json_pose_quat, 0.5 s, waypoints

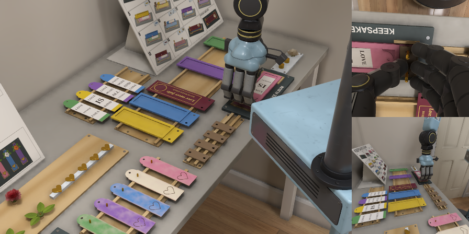R 454 67 44, -1 0 -100, -54 84 0, 3, tips 0 -16 176, 30 10 178, 0 10 178, -30 11 178. Camera -551 719 853, 73 -33 -60, -41 -91 -1
{"arm": {"position": [0.454, 0.067, 0.044], "rotation": [0.003, 0.283, -0.959, -0.001], "gripper": 0.003, "thumb": [0.000, -0.016, 0.176], "index": [0.030, 0.010, 0.178], "middle": [0.000, 0.010, 0.178], "ring": [-0.030, 0.011, 0.178]}}

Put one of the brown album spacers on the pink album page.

{"arm": {"position": [0.455, 0.067, 0.038], "rotation": [0.003, 0.282, -0.959, 0.000], "gripper": 0.000, "thumb": [0.000, -0.008, 0.173], "index": [0.030, 0.006, 0.176], "middle": [0.000, 0.007, 0.176], "ring": [-0.030, 0.008, 0.177]}}
